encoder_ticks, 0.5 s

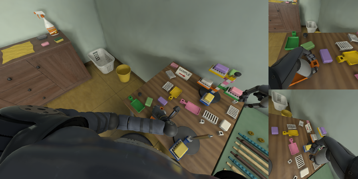R joints 41 103 -43 123 90 -47 12, 429 -401 1099, 1 0 -100, 97 26 0, 10, tips 15 34 124, 24 59 125, 6 59 126, -10 40 66, -22 39 59. L joints 21 -4 -79 90 -27 -105 155, 401 -97 832, 55 -34 -77, -38 -92 13, 20, tips 14 -29 124, 23 -64 126, 6 -65 125, -10 -41 57, -21 -40 52. Torso joints 770. Base. Head 18 57. Camera 116 21 1468, 51 17 -84, 31 -95 0
2510,3220,1562,3449,3071,1515,2188,10,15,34,124,24,59,125,6,59,126,-10,40,66,-22,39,59,2285,2001,1146,3068,1746,850,3814,20,14,-29,124,23,-64,126,6,-65,125,-10,-41,57,-21,-40,52,770,0,0,2048,2253,2701

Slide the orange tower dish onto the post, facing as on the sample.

2510,3221,1561,3449,3071,1516,2188,10,15,34,124,24,59,125,6,59,126,-10,40,66,-21,39,59,2398,2002,1102,3192,1858,837,3685,6,18,-56,114,22,-47,120,6,-51,119,-11,-42,56,-21,-41,51,771,0,0,2048,2252,2700
